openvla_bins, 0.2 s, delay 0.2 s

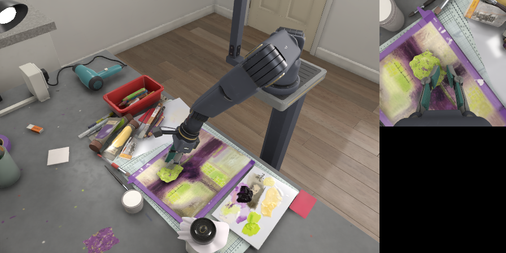R -65 118 992, -42 70 57, -21 -69 69, 23. Camera 1571, 0 -71 -71

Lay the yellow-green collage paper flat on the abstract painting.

128 117 116 128 128 128 62
